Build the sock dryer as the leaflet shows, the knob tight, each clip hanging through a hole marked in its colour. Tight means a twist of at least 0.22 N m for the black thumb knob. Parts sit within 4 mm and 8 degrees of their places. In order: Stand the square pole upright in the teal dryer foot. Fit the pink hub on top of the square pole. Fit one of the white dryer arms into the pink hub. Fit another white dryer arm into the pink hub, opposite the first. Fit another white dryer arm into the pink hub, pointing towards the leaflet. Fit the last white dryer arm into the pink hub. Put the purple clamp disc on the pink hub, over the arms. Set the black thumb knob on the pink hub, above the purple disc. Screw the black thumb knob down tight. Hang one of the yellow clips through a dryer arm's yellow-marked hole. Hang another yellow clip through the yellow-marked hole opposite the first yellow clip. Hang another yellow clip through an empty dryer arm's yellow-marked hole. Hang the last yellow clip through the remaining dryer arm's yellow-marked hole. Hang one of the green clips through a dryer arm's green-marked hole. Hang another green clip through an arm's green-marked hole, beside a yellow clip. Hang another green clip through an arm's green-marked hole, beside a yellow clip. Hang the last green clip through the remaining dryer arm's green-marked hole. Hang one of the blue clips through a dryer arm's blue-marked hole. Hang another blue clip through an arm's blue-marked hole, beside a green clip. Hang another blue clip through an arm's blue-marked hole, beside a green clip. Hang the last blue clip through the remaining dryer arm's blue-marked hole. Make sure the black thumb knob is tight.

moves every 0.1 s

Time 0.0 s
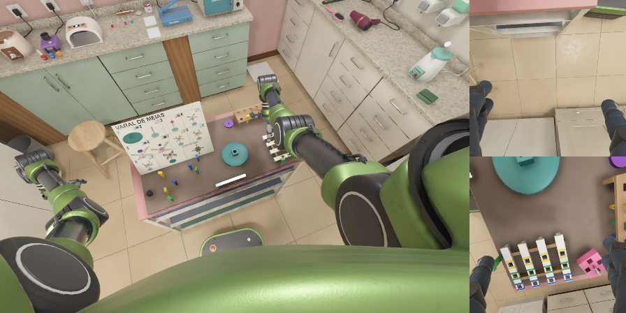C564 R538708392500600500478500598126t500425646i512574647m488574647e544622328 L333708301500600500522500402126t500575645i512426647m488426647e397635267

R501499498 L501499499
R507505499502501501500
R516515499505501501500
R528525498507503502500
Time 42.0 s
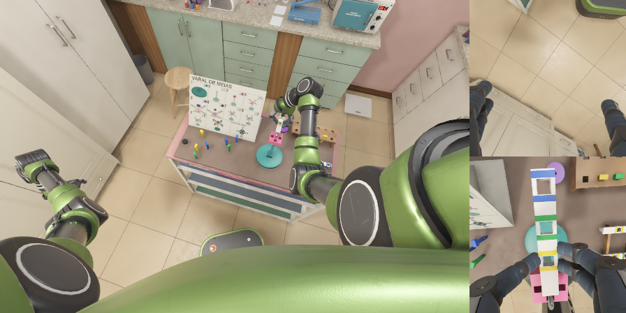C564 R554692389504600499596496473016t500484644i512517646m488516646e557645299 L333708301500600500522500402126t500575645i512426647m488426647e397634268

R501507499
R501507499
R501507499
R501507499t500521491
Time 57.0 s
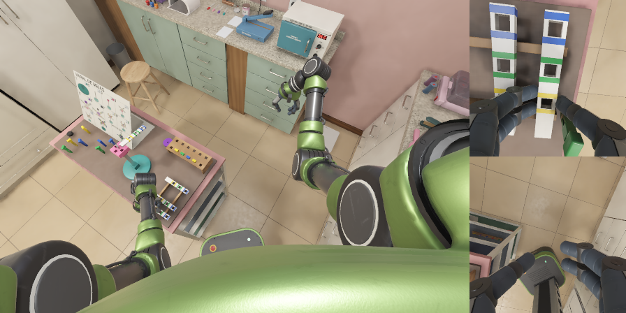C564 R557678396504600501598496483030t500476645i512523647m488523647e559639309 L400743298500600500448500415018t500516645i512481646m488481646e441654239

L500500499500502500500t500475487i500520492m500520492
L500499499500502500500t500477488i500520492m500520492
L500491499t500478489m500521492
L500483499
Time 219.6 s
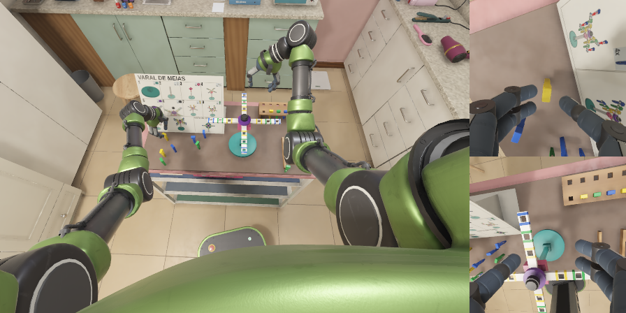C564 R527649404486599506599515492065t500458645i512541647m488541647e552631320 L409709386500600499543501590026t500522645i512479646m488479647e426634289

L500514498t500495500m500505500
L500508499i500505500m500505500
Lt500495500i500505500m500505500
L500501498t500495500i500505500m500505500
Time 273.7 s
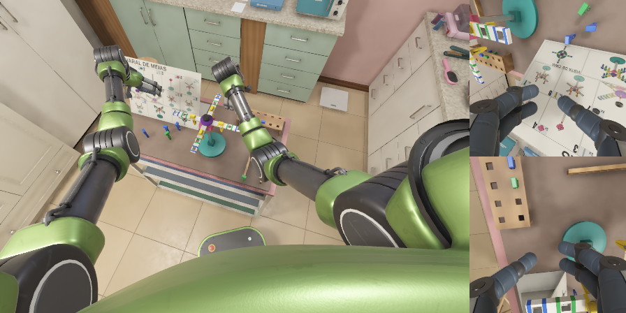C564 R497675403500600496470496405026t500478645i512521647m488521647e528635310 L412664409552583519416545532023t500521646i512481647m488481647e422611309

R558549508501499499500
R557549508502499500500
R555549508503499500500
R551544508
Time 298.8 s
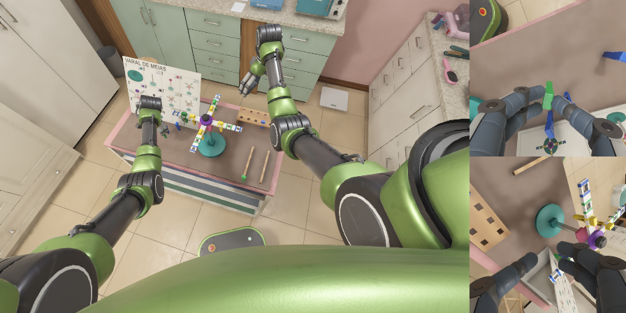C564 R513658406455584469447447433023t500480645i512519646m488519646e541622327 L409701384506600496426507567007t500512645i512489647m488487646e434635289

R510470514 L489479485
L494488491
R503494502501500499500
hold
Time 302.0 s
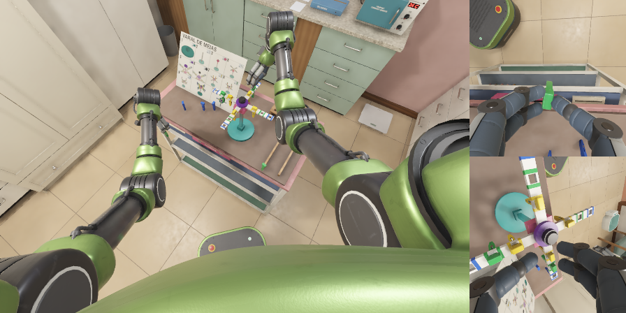C564 R520651410454584472447449433023t500480645i512519646m488519646e544618331 L414693381510599494423511563007t500512645i512489647m488487646e436637287

L565465502500497502500
L566465502501497501500
L564464501500496501500
R499499498 L563463502501496502500
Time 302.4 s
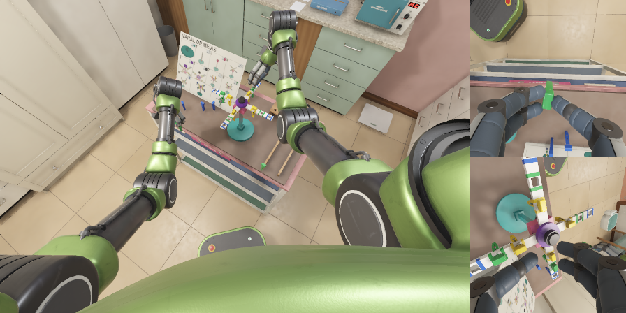C564 R521651411453584471447448433023t500480645i512519647m488519646e545618331 L437680383507600495420509560007t500512645i512489647m488487646e444636288

L563461502501496502500
L563460501501496502500
L562458501501496502500
L561457499500496502500
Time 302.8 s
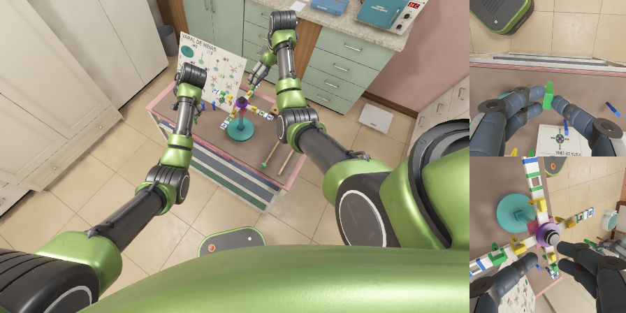C564 R521651411453584471447448433023t500480645i512519646m488519646e545618331 L454669383505600497418506557007t500512645i512489647m488487646e453633291

L561458498500496502500
L561460497500496502500
L564465495
L565470493500497501500
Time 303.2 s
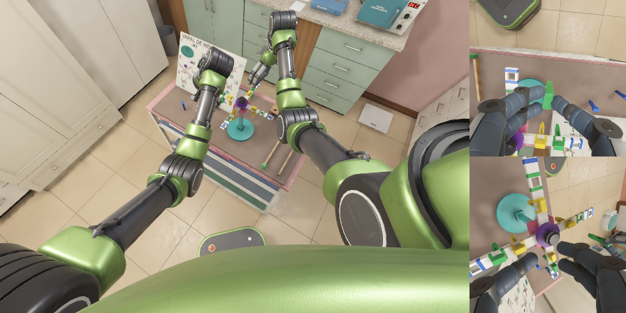C564 R521651411453584471447448433023t500480645i512519646m488519646e545618331 L477656383503600497415504553007t500512645i512489647m488487646e463627296

L561478492501497500500
L553485491
L535492493
L518496495
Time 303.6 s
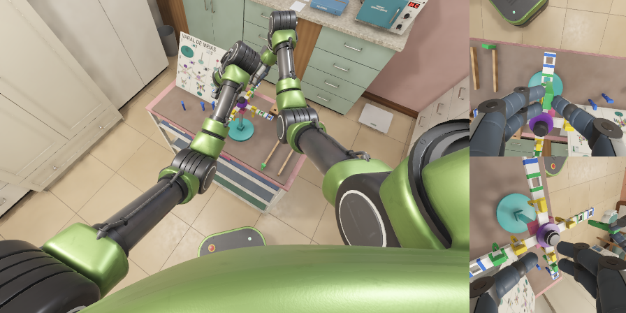C564 R521651411453584471447448433023t500480645i512519646m488519646e544618331 L492651381502600498414503551007t500512645i512489647m488487646e472622297

hold
hold
Lt500493498m500508497
hold
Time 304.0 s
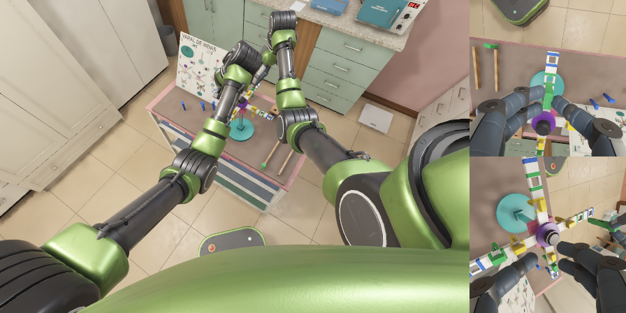C564 R521651411454584471447448433023t500480645i512519646m488519646e545618331 L493651381503600498414503551007t500513645i512489647m488488646e473622297

hold
hold
R498499498
hold
hold
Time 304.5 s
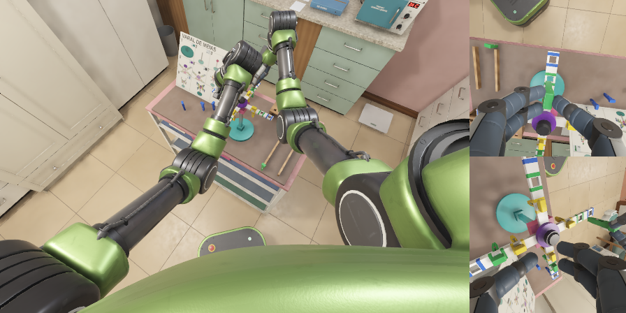C564 R521651410453584471447448433023t500480645i512519646m488519646e544618331 L493651381503600498414503551007t500513646i512489647m488488646e473622297

L498504499
R499499498 L499509499500501501500
L499513500
L499513500
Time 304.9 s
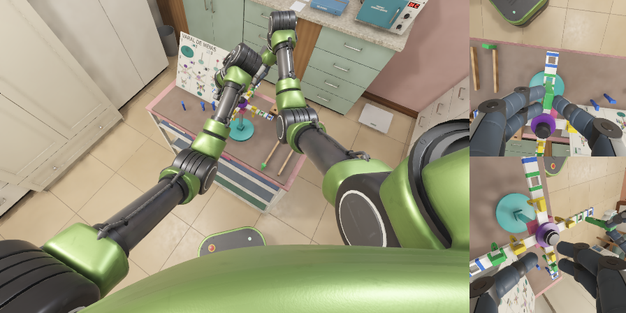C564 R521651410453584471447448433023t500480645i512519647m488519646e544618331 L493653381502600498414503552007t500513646i512489647m488488646e473622297

L499511500
L499509500
L499508499
L499507499
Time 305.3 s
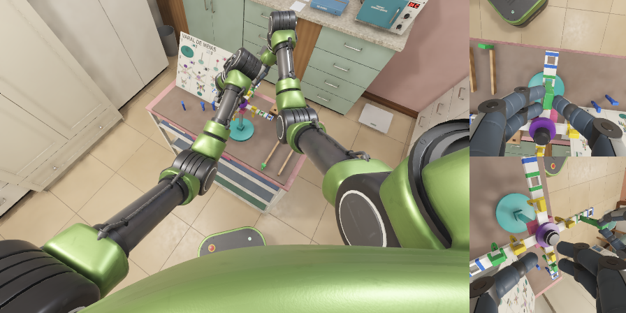C564 R521651410453584471447448433023t500480645i512519646m488519646e544618331 L493657381502600498415503552007t500513646i512489647m488488646e472623297

L499506498
L499506498
hold
hold
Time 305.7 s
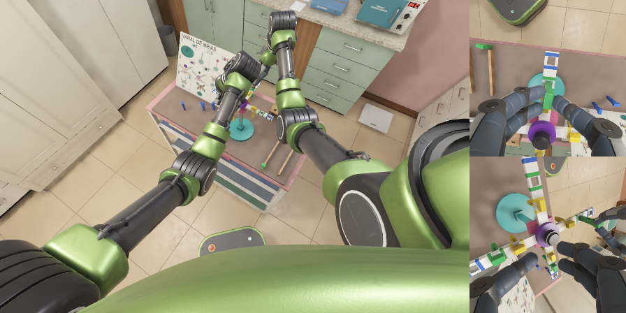C564 R521651410453584471447448433023t500480645i512519646m488519646e544618331 L493659381502600498415503552007t500513646i512489647m488488646e472623296

L499500499
hold
hold
hold
R512503487501501498500t500498500i500502500m500502500 L500508498
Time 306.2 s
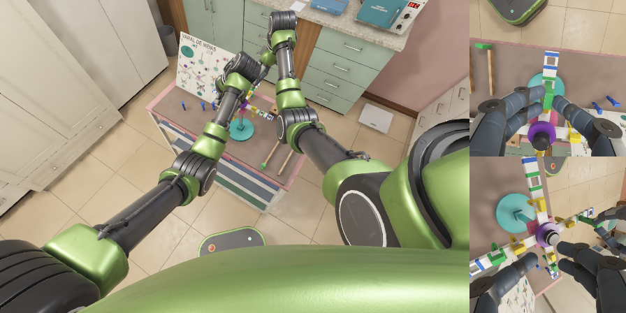C564 R521651410453584471447448433023t500479645i512519646m488519646e544618331 L493659381502600498415503552007t500513646i512489647m488488646e472623296

R524509474502501496500 L500516498499501501500
R528523461502501494500 L500523498
R526535454502500493500 L500524498
R529541454501498493500 L500523498
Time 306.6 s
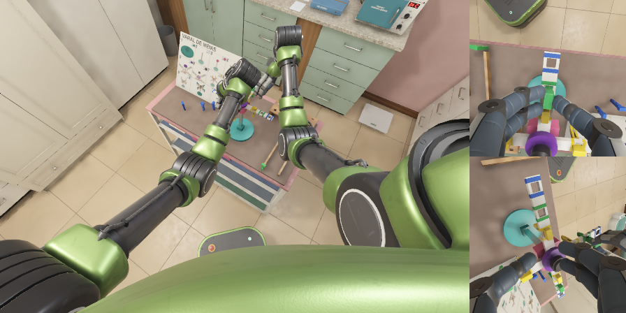C564 R529659399458587474444453432026t500478645i512521647m488521646e547628322 L493666381501600497415502553007t500513646i512489647m488488646e472624296

R538538457499497493500 L499521498t500494498i500505498m500505498
R552527464498497494500 Lt500498499i500502499m500502499
R561518469497498494500 Lt500501500i500499500m500499500
R564515470496501494500 Lt500502500i500498500m500498500
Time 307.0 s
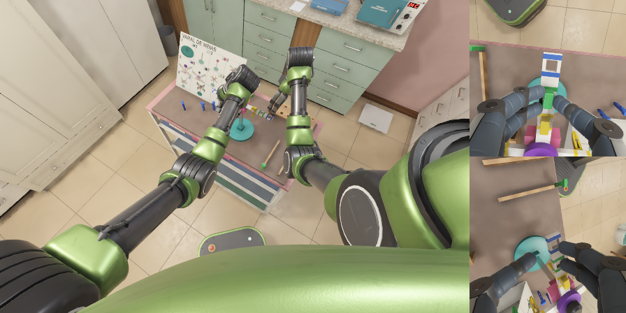C564 R546668388465589471442455432026t500478645i512521647m488521646e552637311 L494671381501600497415502553010t500514646i512488647m488487646e472624295

R558518466496503492500 L499496499t500503500i500497500m500497500
R538529459498505490500 L494486500501499499500t500504500i500496500m500496500
R514540454501505487500 L486476503500497497500t500506500i500494500m500495500
R490547452504505486500 L468475509500493494500t500504500
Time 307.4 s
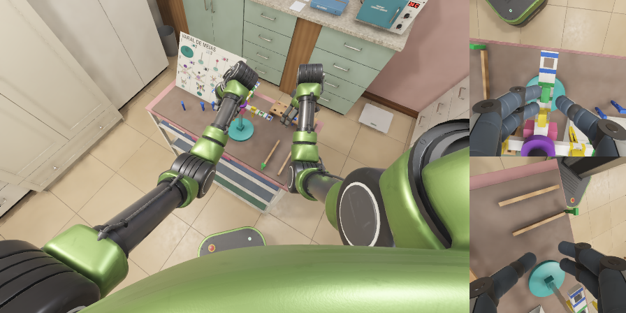C564 R557678376473592471434461436026t500478645i512521647m488521646e554644300 L491667382502600497414504551019t500519646i512483647m488483646e470625295

R474548452506504486500 L450481515499489491500i500496500
R464546452508503486500 L436493520498485489500
R460544451510501487500 L431502522497484489500m500499500
R460540447513498487500 L436506519498485489500
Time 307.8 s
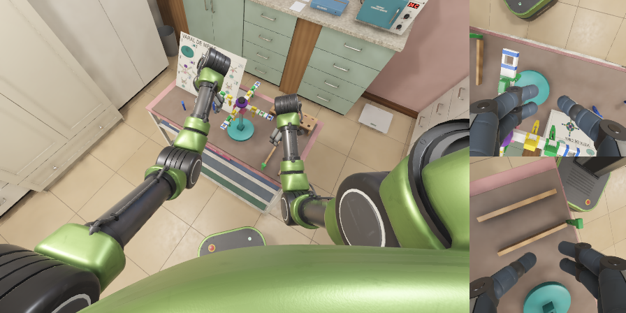C564 R548693361487597481428477435026t500478645i512521647m488521646e550652279 L473665389514599496408515537022t500520646i512480647m488481646e462623301

R462536445515496488500 L445506515499487491500
R466528446516494490500 L463503508500491494500
R472521451515494493500 L479501503501495497500
R482512466511495496500
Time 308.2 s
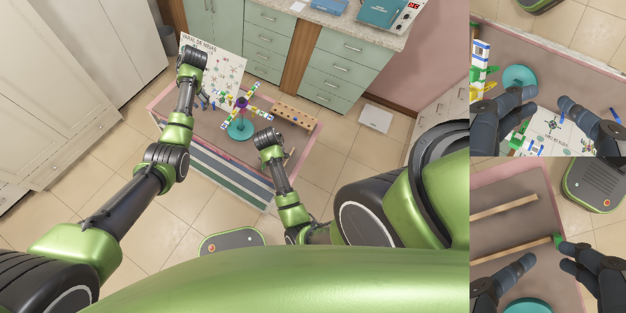C564 R538702346499600497430497428026t500478645i512521647m488521646e552654255 L462666392522598498406521528023t500520646i512480647m488481646e454622304

hold
R497502494
L500500500
hold
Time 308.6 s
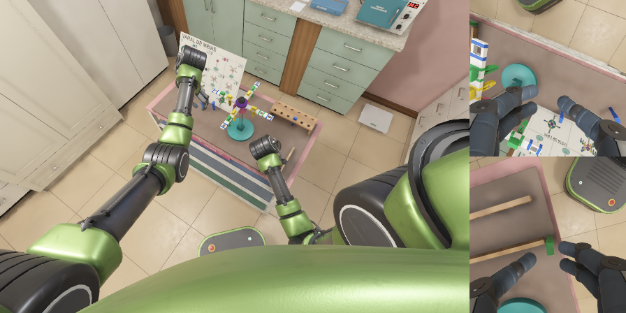C564 R536703343500600500431500427026t500478645i512521647m488521646e554654249 L461666392521598498406521528023t500520646i512480647m488481646e453622304

hold
hold
hold
L500499498
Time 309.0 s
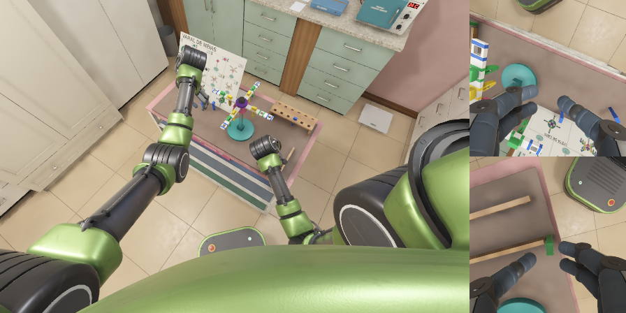C564 R536703343500600500431500427026t500478645i512521647m488521646e554654249 L461666392521598498406521528023t500520646i512480647m488481646e454622304

L500499498
hold
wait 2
R498509499500500499500
R496518500
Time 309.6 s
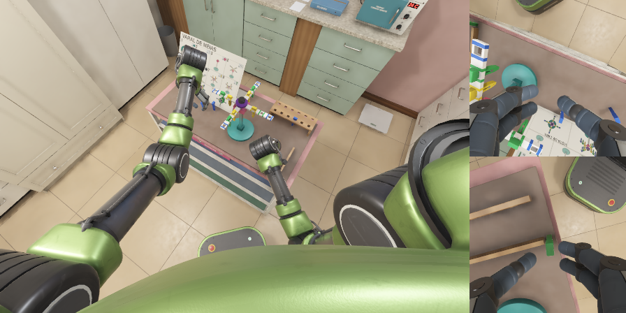C564 R536704343500600500431500427026t500478645i512521647m488521646e554654249 L462666392521598498406521528023t500520646i512480647m488481646e454622304

R496524501 L500499499
R497522501t500504500i500496500m500496500
R498516500i500495500
R499509499t500504500m500496500
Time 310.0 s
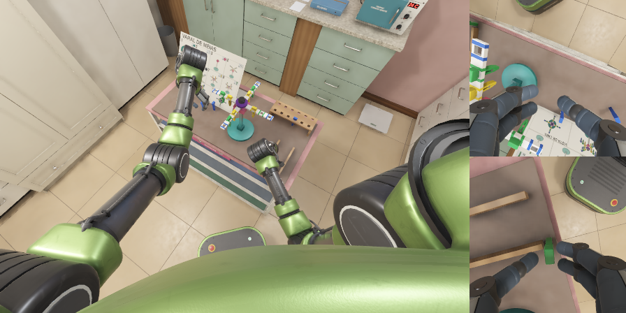C564 R535711344500600500431500427020t500481645i512518647m488518646e554654250 L462666392521598498406521528023t500520646i512480647m488481646e454622304

Rt500504500i500495500m500496500
R500502498t500504500i500495500m500496500
Rt500504500i500495500m500496500
R500501499t500504500i500495500m500495500
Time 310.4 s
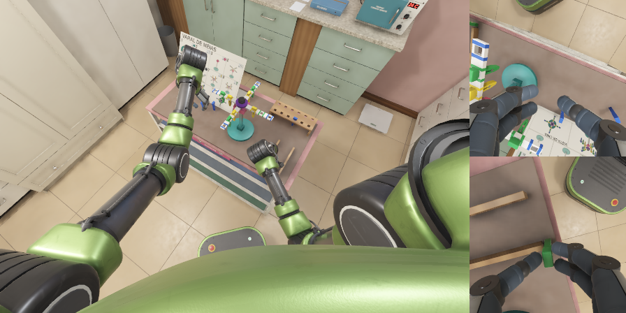C564 R535712344500600500431500427011t500485645i512513647m488514646e554654250 L462666392521598498406521528023t500520646i512480647m488481646e454622304

Rt500504500i500495500m500496500
R499499499500501500500t500499500i500498500m500495500
R499491499t500502499i500498499m500499499
R499483499t500506497i500496498m500497498
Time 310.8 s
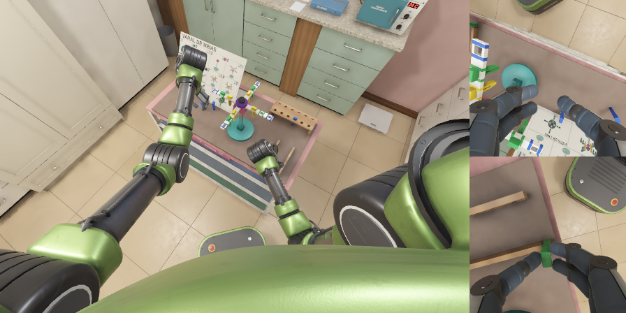C564 R535712344500600500431500428010t500485646i512511647m488512647e554654250 L462666392521598498406521528023t500520646i512480647m488481646e454622304

R500482499t500510496i500494497m500496498
Rm500495498
hold
hold
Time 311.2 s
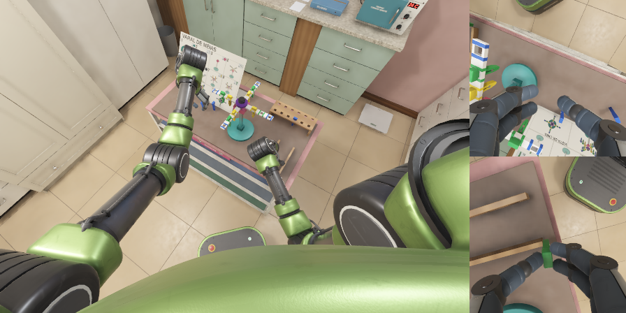C564 R535707344500600500431500428008t500487645i512511647m488512646e554654250 L462666392521598498406521528023t500520646i512480647m488481646e454622304

Rt500507498
hold
hold
hold
R499499500
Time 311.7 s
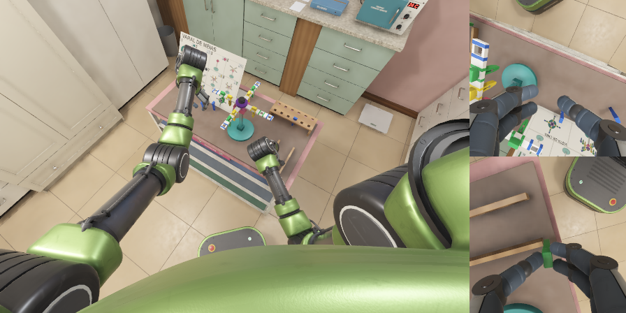C564 R535707344500600500431500428008t500487645i512511647m488512646e554654250 L462666392521598498406521528023t500520646i512480647m488481646e454622304

hold
hold
hold
R509492514495503502500
R519484529490506504500
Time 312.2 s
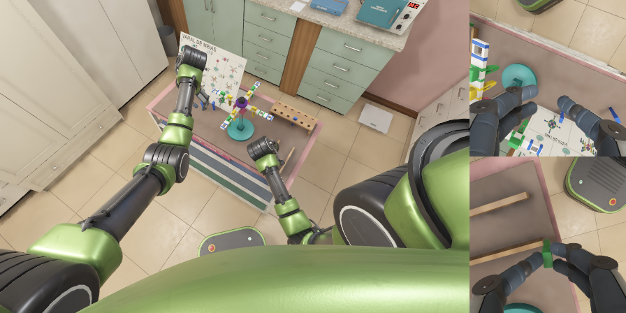C564 R535707344500600499430499428008t500487645i512511647m488512646e553654251 L462666392521598498406521528023t500520646i512480647m488481646e454622304

R529473544486507507500
R535466549484507508500
R539459549485505509500
R540455545487503509500
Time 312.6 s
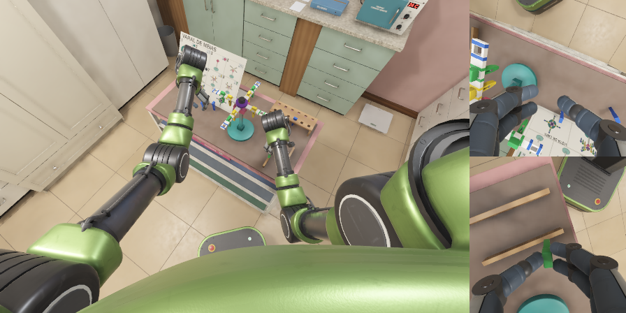C564 R545698358491598483426482435008t500487645i512511647m488512646e549653271 L462666392521598498406521528023t500520646i512480647m488481646e454622303

R540451541490500509500
R539447537492498509500
R536444535494496508500
R532441534496495507500
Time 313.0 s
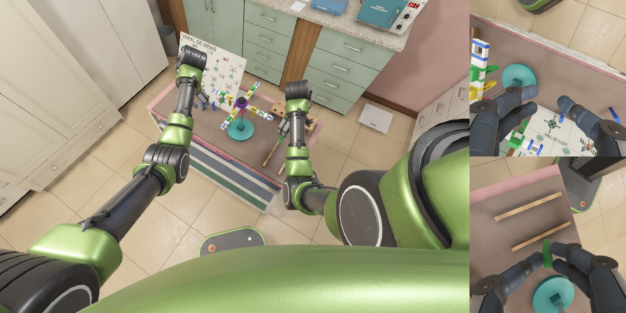C564 R556684370482595474428469437008t500487645i512511647m488512646e552648292 L462666392521598498406521528023t500520646i512480647m488481646e454622303

R523438533498493506500
R512437532500492504500
R491440529503490501500
R470446525506490497500
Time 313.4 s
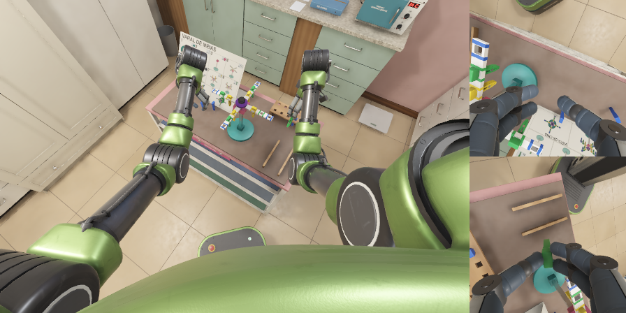C564 R562663382479593470436463432008t500487645i512511647m488512646e555640307 L461666392521598498406521528023t500520646i512480647m488481646e453622303

R449457516510492493500
R437468507513495491500
R434481500517497489500
R437492498519497489500
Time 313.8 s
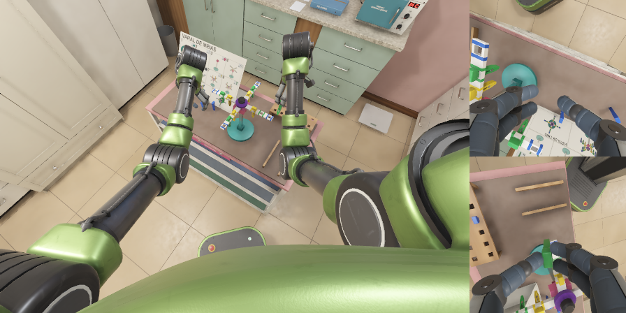C564 R548652386487597478439475425008t500487645i512511647m488512646e547638309 L461666392521598498406521528023t500520646i512480647m488481646e453622303

R445504502517495491500
R453512506512492493500
R468512507507493496500
hold
